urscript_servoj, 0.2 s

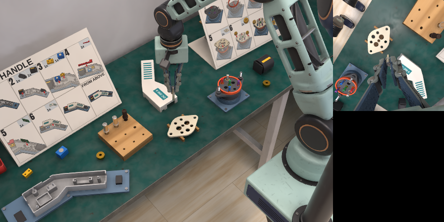R joints -5 30 4 104 -2 45 46, 511 70 179, 0 0 -100, 60 80 1, 10. Torso joints 380. Base. Camera -213 609 1116, 53 -37 -76, -62 -79 -4
servoj([-0.0932, 0.5274, 0.0618, 1.8169, -0.0390, 0.7941, 0.8112])
rq_move(236)
set_torso([0.380])
set_base([0.000, 0.000, 0.0000])

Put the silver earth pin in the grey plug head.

servoj([-0.0419, 0.4864, 0.0129, 1.8864, -0.0101, 0.7668, 0.8546])
rq_move(242)
set_base([0.000, 0.000, 0.0001])
